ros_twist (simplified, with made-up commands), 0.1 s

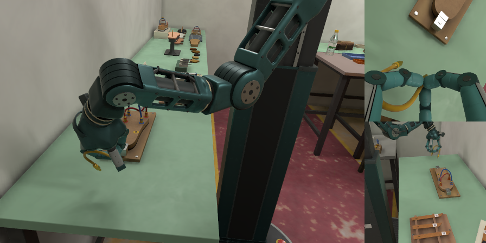R 254 -425 84, -41 9 -91, -8 99 13, 5, tips 0 -12 137, 5 3 137, -13 7 137. Base. Camera 757 -250 458, -89 -4 -46, -8 100 6

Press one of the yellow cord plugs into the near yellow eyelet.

twist: {linear: {x: -0.110, y: 0.006, z: 0.034}, angular: {x: -0.32, y: -0.32, z: -0.50}}
gripper: {position: 0.000}
thumb: {thumb_x: 0.000, thumb_y: 0.000, thumb_z: 0.000}
index: {index_x: 0.000, index_y: 0.000, index_z: 0.000}
middle: {middle_x: 0.000, middle_y: 0.000, middle_z: 0.000}
cmd_vel: {linear: {x: 0.000, y: 0.000}, angular: {z: 0.00}}
